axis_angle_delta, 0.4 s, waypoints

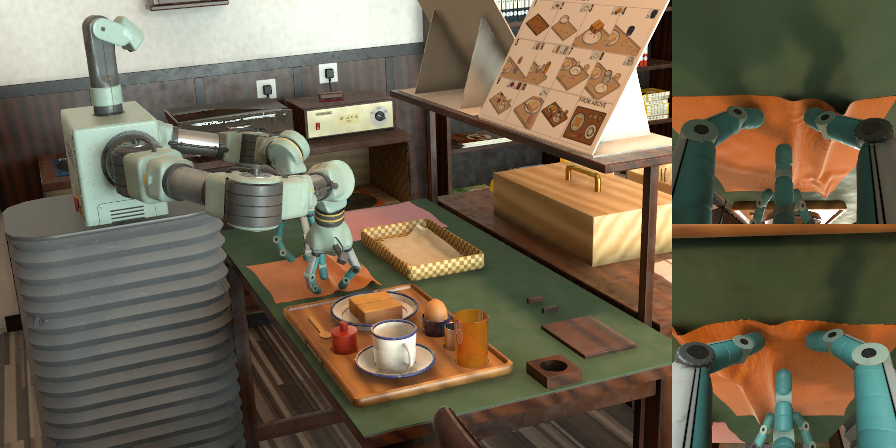R 384 -311 18, 1 26 -97, -84 53 13, 43, tips 0 -29 146, 27 16 146, -25 14 146. L 396 -122 18, -1 -26 -97, 89 44 -13, 41, tips 0 30 145, 25 -15 146, -22 -13 145. Base. Camera -201 -2000 702, 32 90 -30, 93 -36 -6

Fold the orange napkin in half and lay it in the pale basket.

right position: 0.3 0.0 -0.4; rotation: 0.86 -0.09 0.50 0.2; gripper: 2.8; thumb: 0.0 -0.1 0.1; index: -0.2 -0.2 0.1; middle: -0.1 0.1 0.0
left position: 0.2 -0.2 -0.4; rotation: -0.44 0.56 -0.70 0.2; gripper: 4.2; thumb: 0.0 0.0 0.1; index: 0.0 0.1 0.1; middle: -0.4 -0.2 0.1
base: 0.0 0.0 0.0
